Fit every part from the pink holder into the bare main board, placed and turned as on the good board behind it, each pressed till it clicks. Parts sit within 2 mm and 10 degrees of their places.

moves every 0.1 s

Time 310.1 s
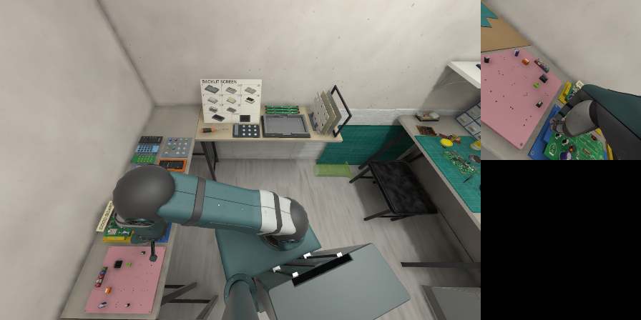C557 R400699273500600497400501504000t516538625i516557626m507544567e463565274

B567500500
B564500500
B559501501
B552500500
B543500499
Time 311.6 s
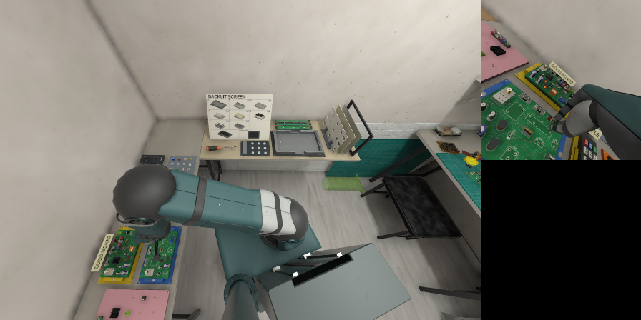C557 R403700274500600497400501504000t516538625i516557626m507544567e463564278

R522512504500502500500
R515517503
R507520501
R502518500500500500500
R500512500
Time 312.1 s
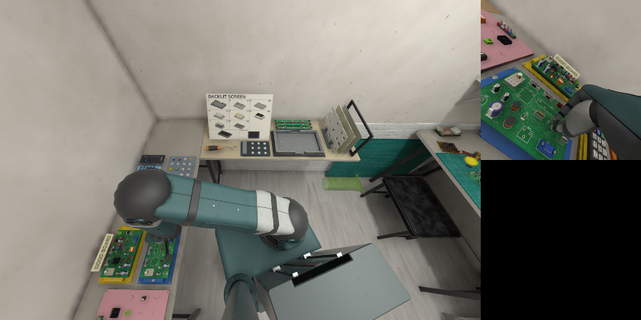C557 R409709275500600497400500506000t516538625i516557626m507544567e459570278

R500506500
hold
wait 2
R500501501
R500502501
R500502500
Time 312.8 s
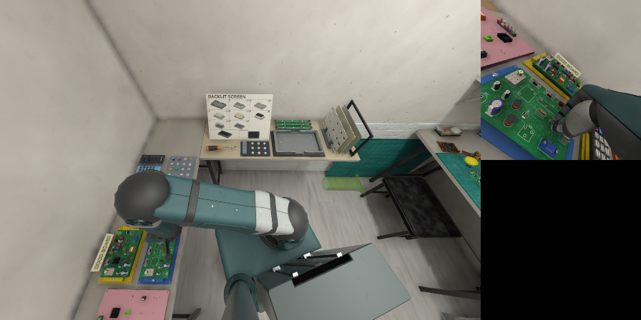C557 R409710275500600497400500506000t516538625i516557626m507544567e458572278

R500502500
R500502500
R500502500
hold
hold
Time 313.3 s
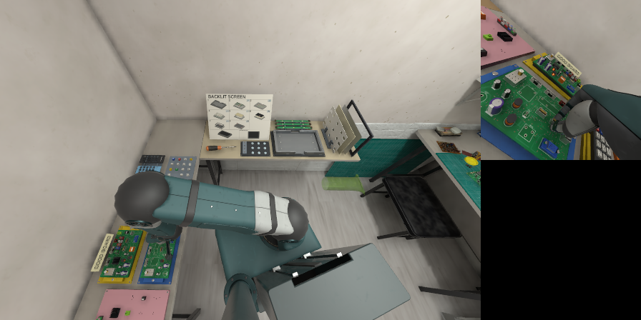C557 R409711275500600497400500506000t516538625i516557626m507544567e458572278

Rt500505499i500496499
Rt500502500i500499500
Rt500499500i500501500
Rt500497500i500503500
Rt500495499i499505499
Rt500493499i499506499m500500502
Rt500496499i500502500m500499505
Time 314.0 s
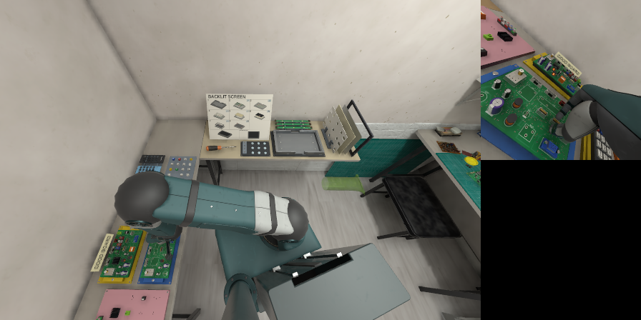C557 R409711275500600497400500506006t515532625i515562625m507544568e458573278

hold
Rt500501500i500498500
R501497500m500500502
R500494500m500500502
R499492500
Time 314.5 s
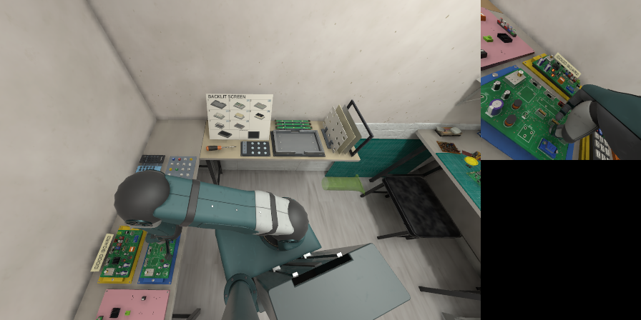C557 R409710275500600497400500506005t515532625i515561625m507543573e458572278

R499492500
R499495500
hold
hold
Rt500505500i501496500
hold
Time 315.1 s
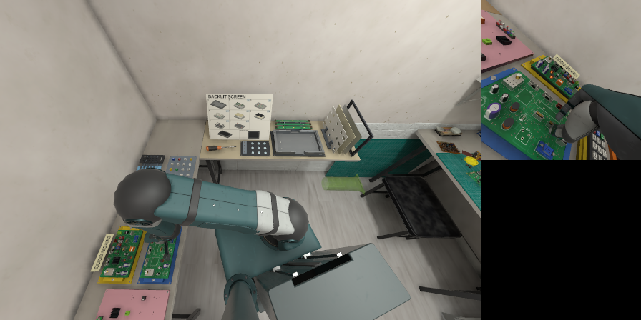C557 R409708275500600497400500506003t515533625i516560625m507543574e459570278

Rt500505500i501496500
Rt500505500i500496500
Rt500505500i500496500
R501501500t500505500i500496500
R501504500i500495500
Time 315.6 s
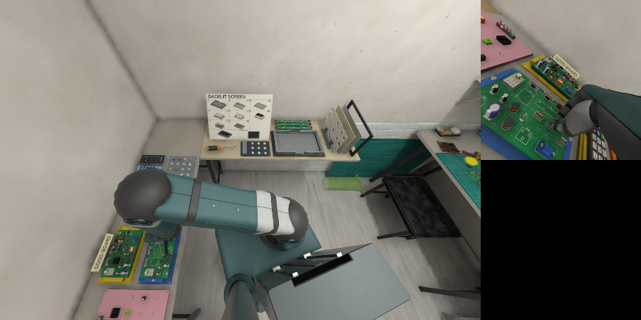C557 R409708275500600497400500506000t516541625i516554626m507543574e459570278

R500506500t500507498i501494498
R500507500t501516494i503485494m500500498
R500506500t501518493i503485493m500500497
R500506500t502526489i504476489m500500497
Rt503527487i504475487m500500497
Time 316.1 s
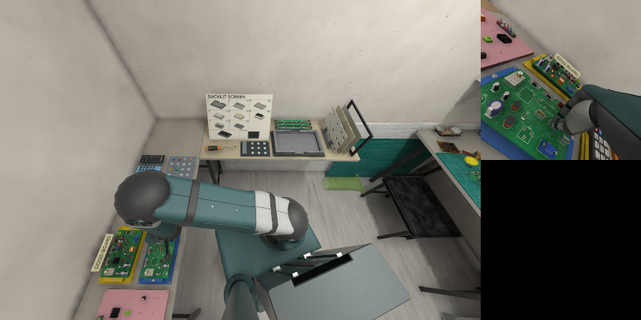C557 R409710275500600497400500506000t515543624i518552625m507543571e458572278

R500507500m500500497
Rm500500497
R500507501m500500497
Rm500500497
Rm500500497
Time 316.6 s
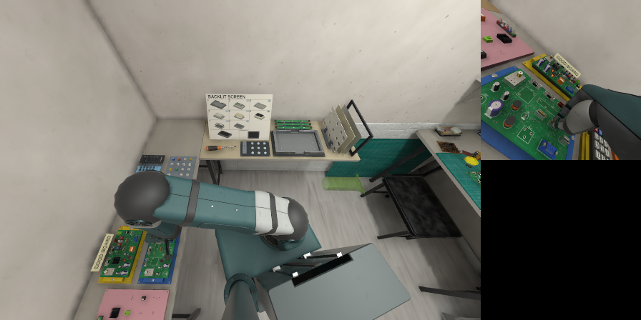C557 R408710275500600497400500506000t515544624i517552625m507543566e458572278

Rm500500497
hold
Rm500501498
hold
R499501500t503523489i504478489m500501500
R499502500t502510495i502490495m500500504
R500503501t501495499i499504499m500499509
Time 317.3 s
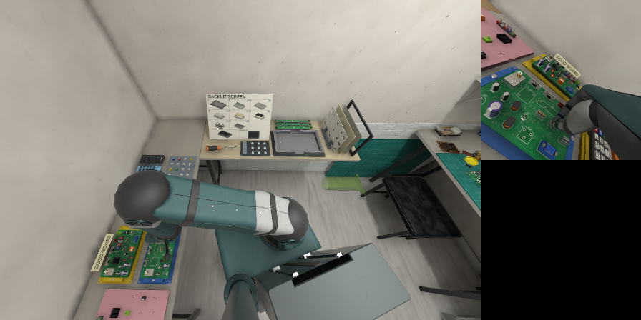C557 R409710275500600497400500506000t514543624i517552625m507544564e458571278

Rt501489500i499509500m499499509
R500501500m499500506
R500498500t500489502i499505501
R501494500t500491502m500500502
R500489500t500498501
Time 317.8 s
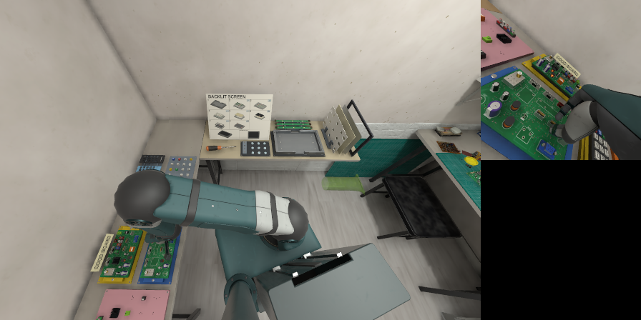C557 R409709275500600497400500506005t515532624i516561625m506544574e459571278

R500487500
R501487500
R500490500
R500495500
hold
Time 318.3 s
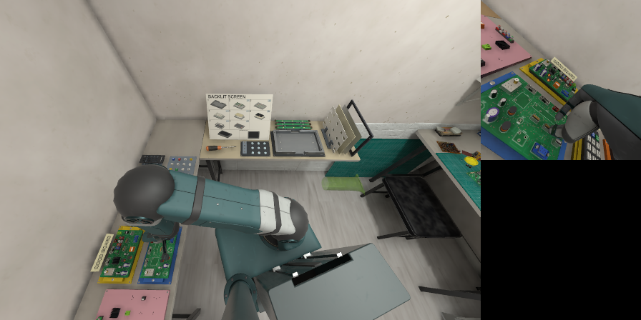C557 R409703275500600497400500506005t515532625i516561626m506543575e462566278

hold
R498498498t500495500i500505500
R495495495499500500500t500490500i500511500
R489495487498500500500
R482496479497500501500
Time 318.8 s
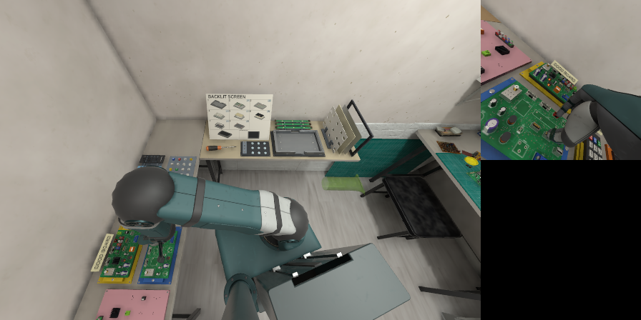C557 R405702271500600495400501506018t515524625i516570626m506543575e462565277

R475498470496499501500
R471499461495499501500
R469500453494499501500
R469500448493499501500
R470499445493499501500
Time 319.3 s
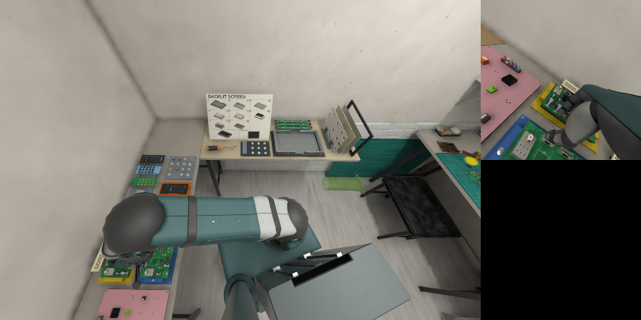C557 R390701248499599485400500504020t515522625i516572626m506543575e459571267

R472500443493499501500
R475500442493499500500
R479500443493499500500
R484500451494499501500
R488501461495499501500
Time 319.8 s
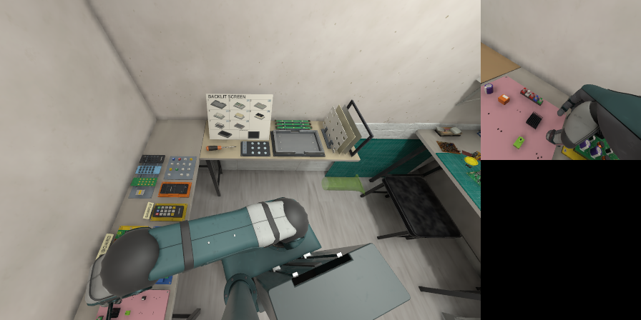C557 R378702220500597474400500502020t515522625i516572626m506543575e458580254

R493505473
R496509483498500500500
R499513492
R500516498
R500514500
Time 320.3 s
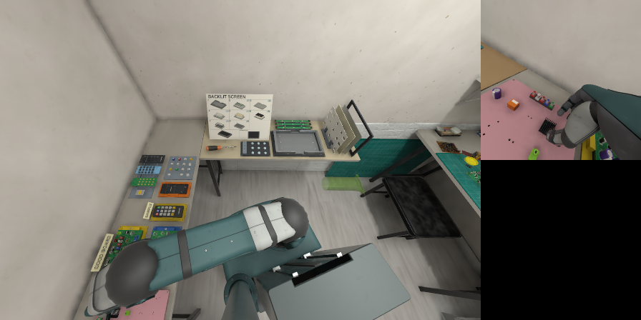C557 R376708214500596472400501502020t515522625i516572626m506543575e456588250

R500511500
R500505500
hold
hold
hold
R501504500
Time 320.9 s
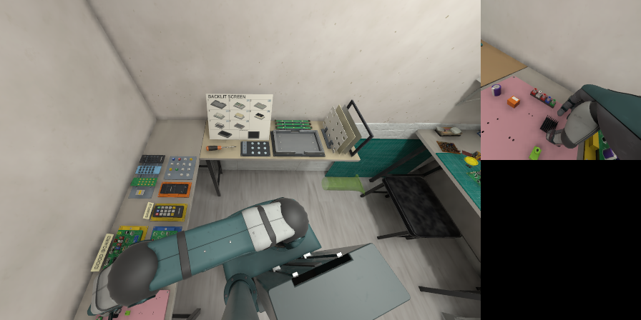C557 R376710213500596471400500502020t515522625i516572626m506543575e455590250

R502507500
R501508500
R500507500
R500505500
R500503500
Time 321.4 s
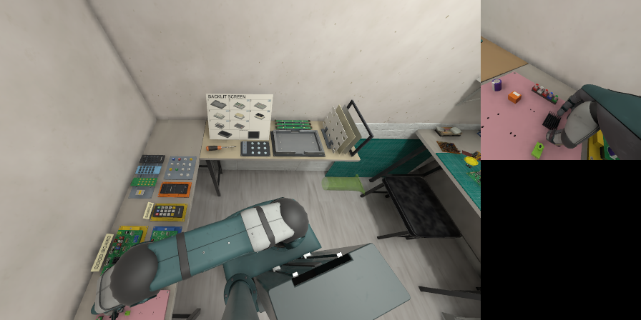C557 R377713213500596471400500502020t515522625i516572626m506543575e455593249

hold
hold
R501500500t500499500
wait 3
Rt500505500i499494500
hold
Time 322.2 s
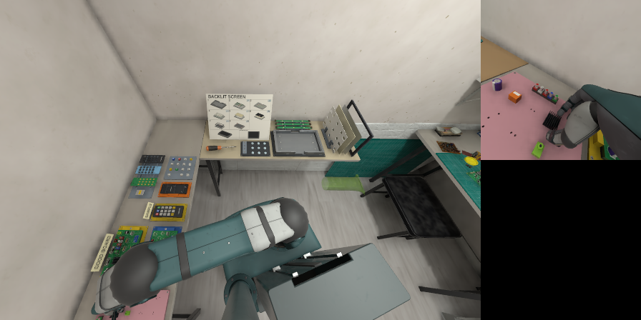C557 R377714213500596471400500502018t515523625i515569626m506543575e455593249

Rt500506500i500494500
Rt500505500i500496500
R500500500t500501499i500497499
Rt500505498i501493498m500500499
Rt500508498i501490497m500500497
Rt501509498i502490498
Rt501506499i501494499m500500497
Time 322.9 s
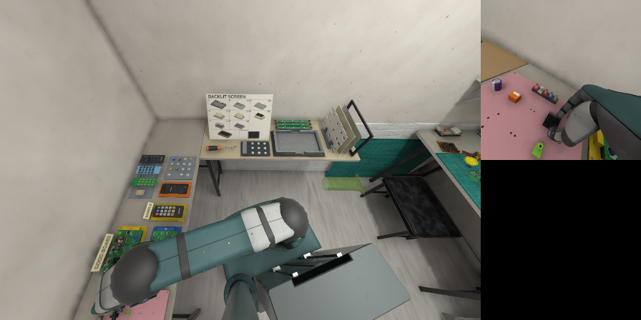C557 R377714213500596471400500502012t515527624i515566625m506543572e455593249

Rt500504499i500495499m500500497
R500499500i500495499m500500497
R500498500m500500497
R500497500m500500497
R501497500
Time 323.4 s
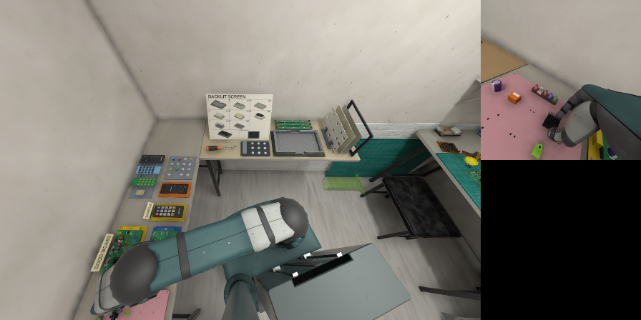C557 R376713213500596471400500502013t515527624i515566626m506543568e455593249

R501495500
R500490500
R500484500
R501477501501499500500
R501473502502498500500
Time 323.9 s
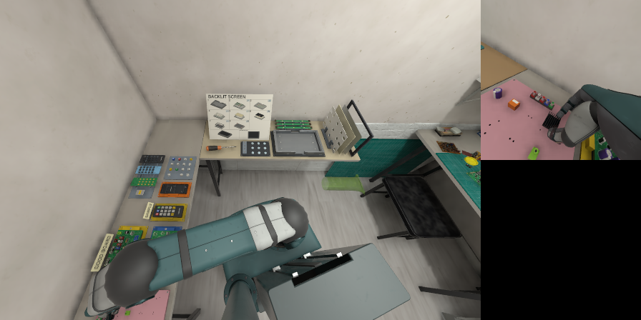C557 R377706214500596472400500501013t515527624i515566626m506543567e456587250

R501476507505495499500
R502484513510491497500
R504492520514486495500
R505497526518482493500
R506499531520478492500
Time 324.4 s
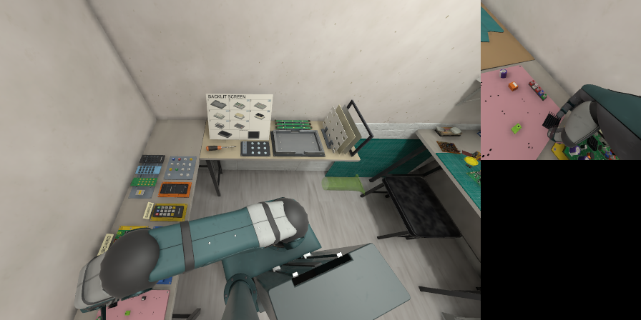C557 R379699224511599497403510479013t515527624i515566626m506543567e458580253

R507500534520475490500t501506499i501494499m500501500
R509500536519473489500t501505499i501495499m500501499
R510501537517471488500t501506499i501494499
R510501537515471487500t501507499i501493498m500500499
R512501537513470487500t501508499i501492498m500500498
